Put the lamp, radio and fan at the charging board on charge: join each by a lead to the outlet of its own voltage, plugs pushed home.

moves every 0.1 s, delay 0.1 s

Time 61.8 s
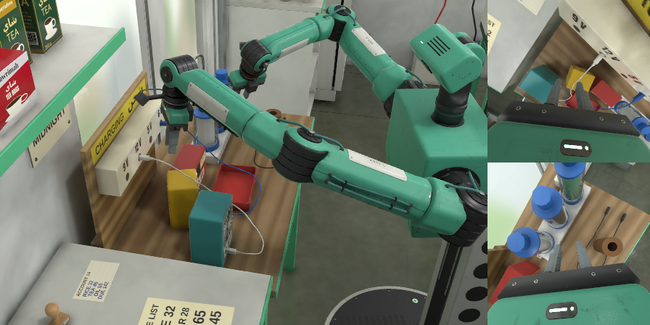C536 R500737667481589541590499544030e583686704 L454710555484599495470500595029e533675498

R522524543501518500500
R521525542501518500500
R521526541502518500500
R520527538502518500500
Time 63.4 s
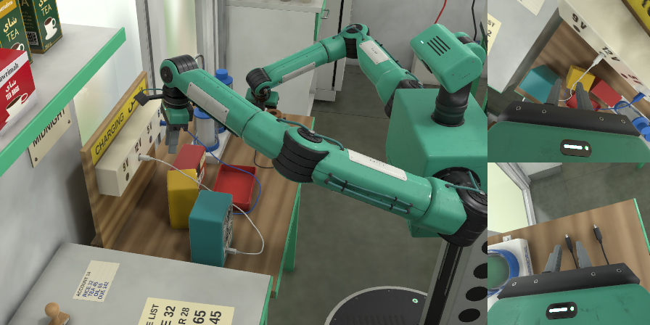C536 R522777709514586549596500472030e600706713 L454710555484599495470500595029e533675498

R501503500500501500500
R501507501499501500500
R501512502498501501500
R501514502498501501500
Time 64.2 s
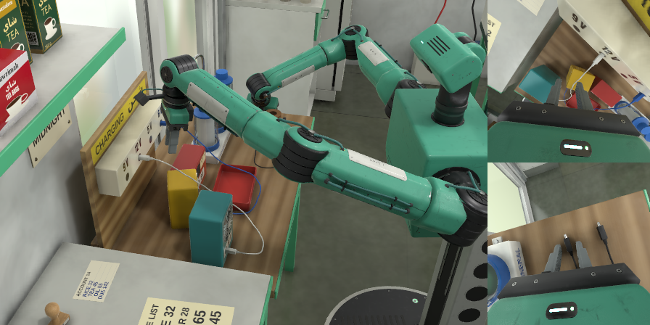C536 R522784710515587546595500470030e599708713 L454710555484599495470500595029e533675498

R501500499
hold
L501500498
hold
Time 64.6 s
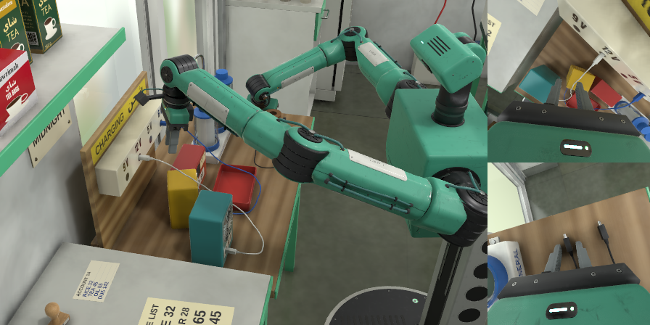C536 R522785710515587546595500470030e599708713 L454710555484599495470500595029e533675498

R501499499500500500471
hold
hold
hold
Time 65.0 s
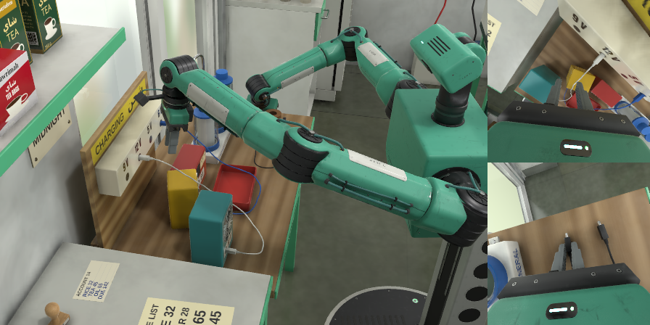C536 R522785710515587546595500470012e599708713 L454710555484599495470500595029e533675498

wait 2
R500491499500499501500 L502503504502498499482
R499482498500498501500 L502507509504495498500
R494472494498494500500 L503512515505493496500
R489467490496490499500 L503516520507491495500
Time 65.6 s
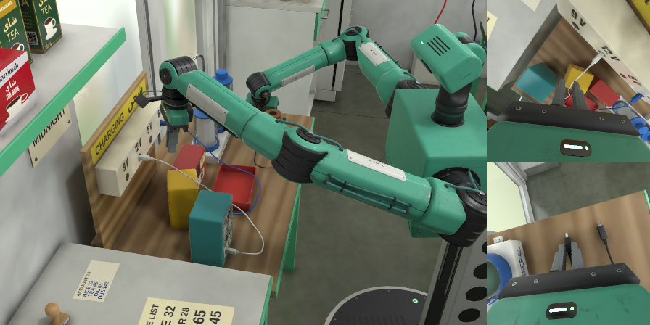C536 R522782710513588546596500471012e600708714 L454712557485599497466498594011e532677500

R486468486494486498500 L503521526509489495500
R483470481494483498500 L503523528511487495500
R484474472495482498500 L504524530511487495500
R486478463496482499500 L504524530512488495500
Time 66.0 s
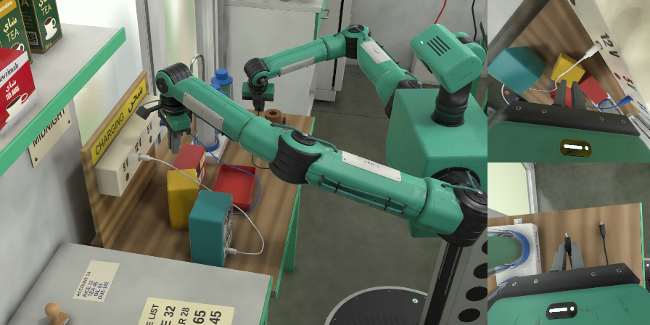C536 R516769704507591541600497491012e599706713 L455721568493599508451490587011e531684507

R488482454497481499500e482489494 L504525531512488496500
R490485449498482499500e478487492 L503525530512487497500
R491486446499483500500e477487491 L504525532513487497500
R493488446500483500500e476489490 L504524532513488498500
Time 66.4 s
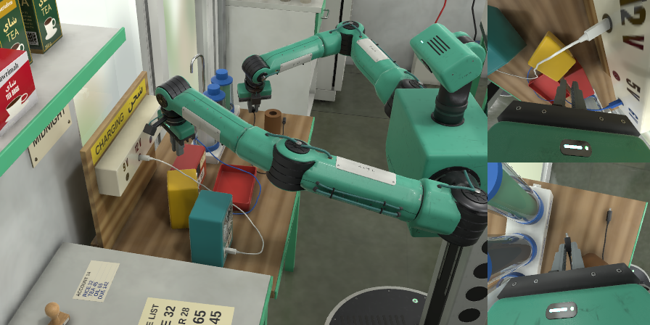C536 R509761683497593537598495522012e590700710 L455733584496596526433478571011e529694510

R494490445500483500500e475489489 L504521531513488499500
R495492445500484501500e472488486 L503520529513488500500
R496492444500484501500 L502525522510491500500
R496493443499483501500 L502529514507494500500
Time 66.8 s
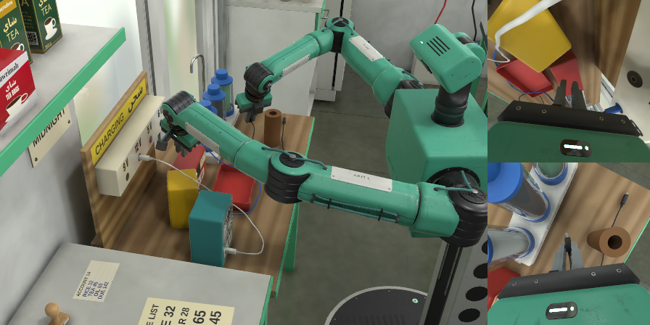C536 R507757663488593536590495542012e582696706 L456742596493591541423469555011e528700509

R496495444499483500500 L502526506
R497496444500483501500e468490477 L501518501
R497496443500483501500e468488475 L502508499
R497497442499482501500e469490474 L502501499
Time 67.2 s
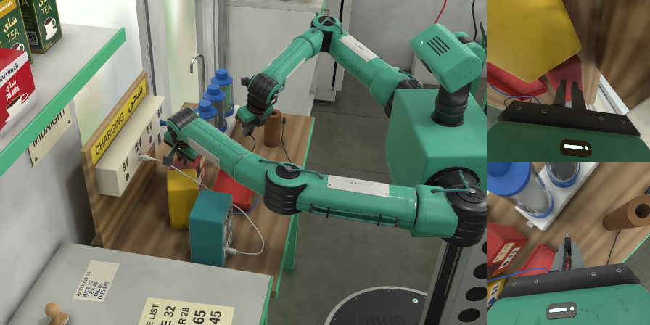C536 R504756639479593531577496564012e569692698 L456753600491588546420466549011e527707508

R496500443499482501500e468494471
R494504446499482502500e470497471
R489508450499481502500
R484512456499481502500
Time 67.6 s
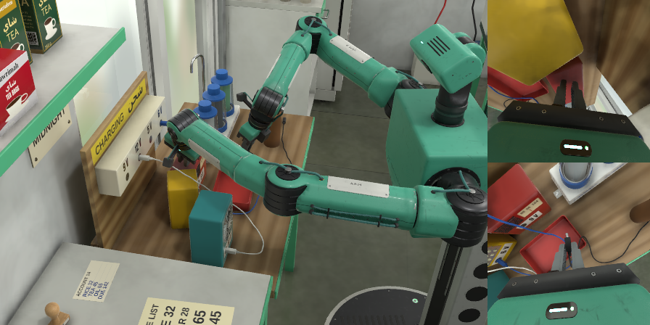C536 R501757612468592523554498584012e552688683 L456754600491588546420466549011e527707508

R478520465499481501500
R473527474499481501500
R471529483499484501500
R473527490499488501500
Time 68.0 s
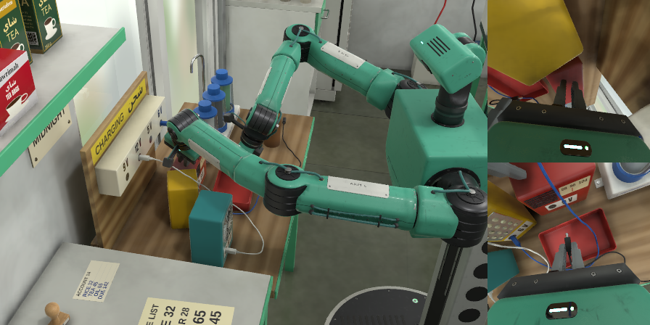C536 R493765599464592513532499595012e546693676 L456753600491588546420466549011e527707508

R479521495499492501500
R486514499
R494506501
R499501501
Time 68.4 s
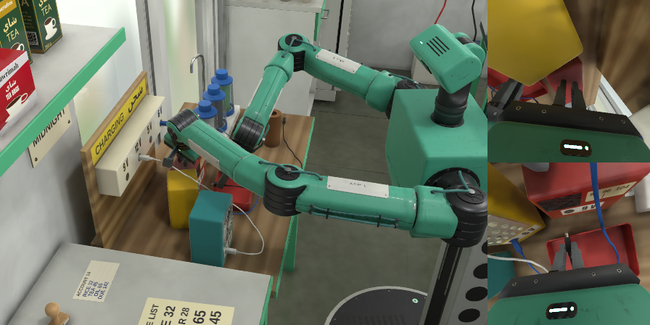C536 R483774596462592507520501598012e543698673 L456754600491588546420466549011e527707508

hold
hold
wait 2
R500499500
hold
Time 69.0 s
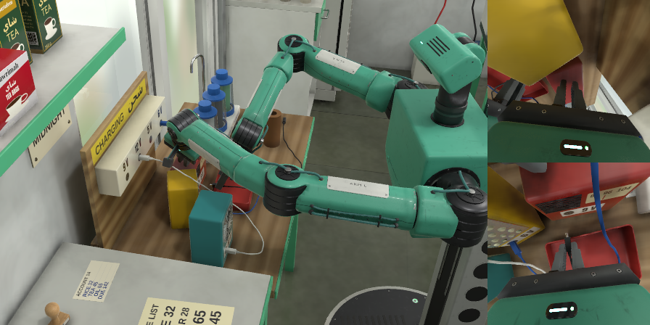C536 R483775596461592507520501598012e543699674 L456753600491588546420466549011e527707508

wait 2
L502500499
L502503499
L501505498
L501506498
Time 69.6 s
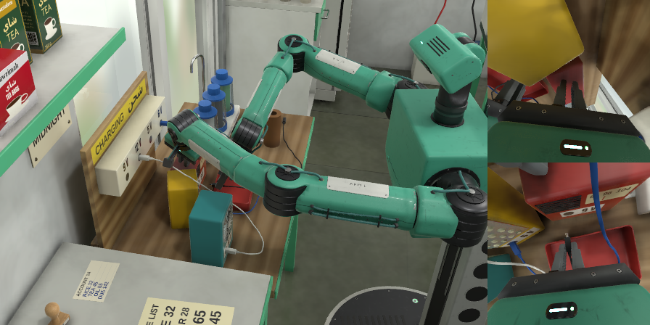C536 R483775597461592507520501598012e543699674 L457754600491588546420466549011e527708508

L501508498
R500499499 L501511498
L501512499
L500513499
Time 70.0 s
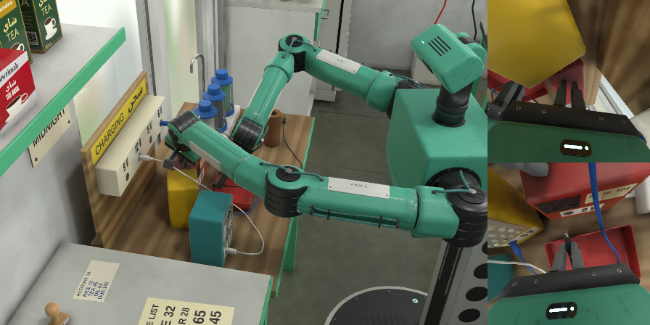C536 R483775597461592507521501598012e543699674 L457754600490588547420465549010e527708508

L500514499
hold
hold
R495501502
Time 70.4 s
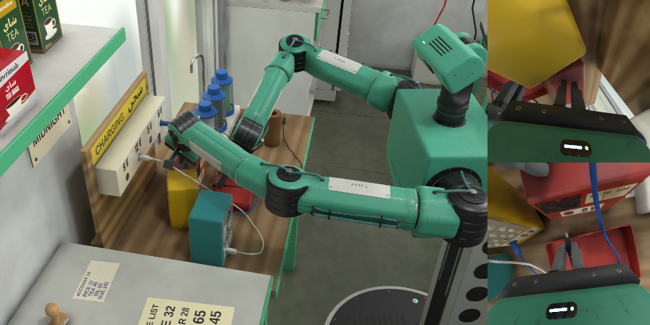C536 R483775596461592507520501598012e542699673 L457754600491588547420465549010e527708508

R490502506500499500500 L500515499
R485503509e500500500
R482504510
R485503507501500500500
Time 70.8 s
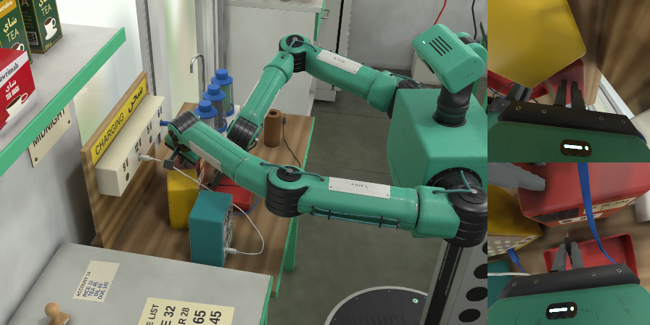C536 R478776599461592507520501598012e543699674 L457754600491588547420465549010e527708508

R491503503
R496501500
hold
hold
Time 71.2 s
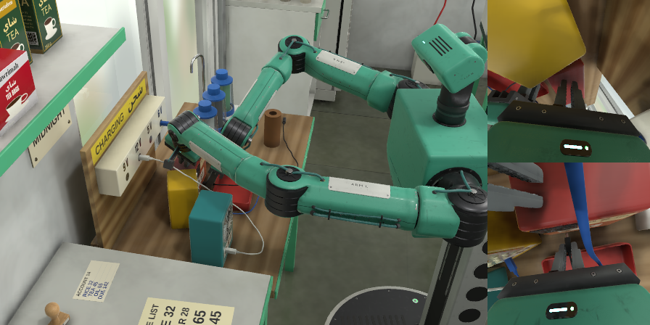C536 R475777601461592508520500598012e542700673 L457754600491588547420465549010e527708508

hold
hold
hold
R499501500
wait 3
R498500499
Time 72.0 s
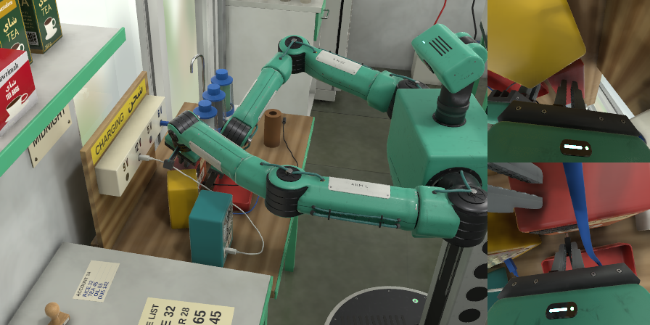C536 R475777601461592508520500598012e542700673 L457754600491588547420465549010e527708509

R495500500
R494500500
R493500501
R492500501
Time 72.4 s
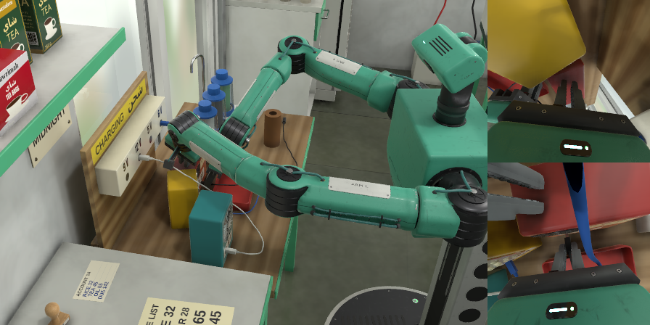C536 R473777601462592508520500598012e542700673 L457754600491588547420465549009e527708509

R492500501
hold
R493500501
R492500501
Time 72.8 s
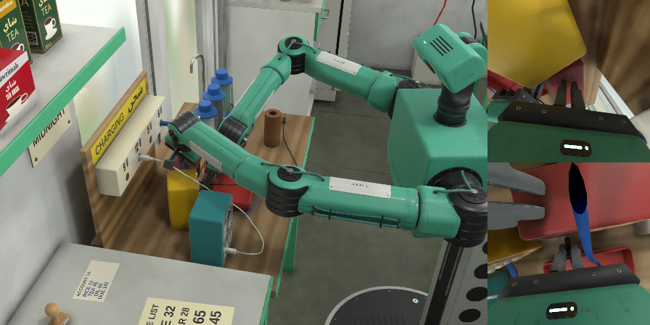C536 R473777601463593508520500598012e541700672 L457754600490588547420465549009e527708509

hold
R492500501
R493500501
hold
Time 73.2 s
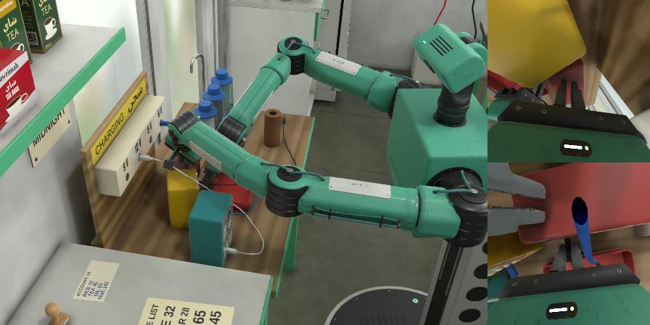C536 R472777602463592508520500598012e541700672 L457754600490588547420465549009e527708509

hold
R499500499500500501500
R499500499500500502500
hold
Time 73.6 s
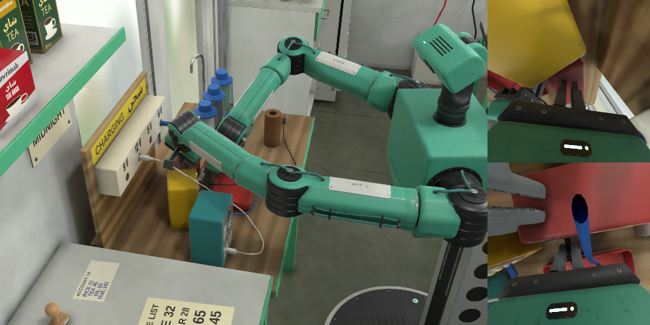C536 R472777602462592508520500598012e541700672 L457754600491588547420465549010e527708509

hold
R499500499500500500518
hold
hold
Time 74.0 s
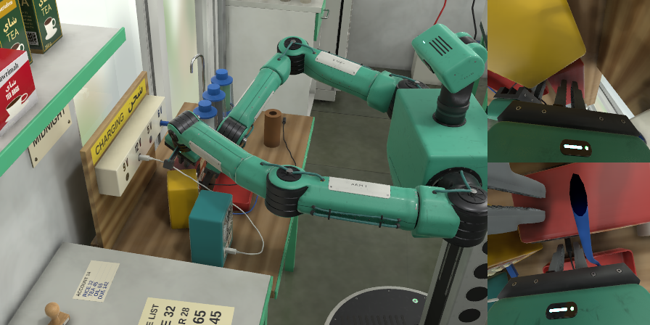C536 R472777601462592508520500598029e541700672 L457754600491588547420466549010e527708509

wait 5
R500500500
hold
hold
hold
R503493499500500500507 L500501499500500500520
R506484498 L500487498
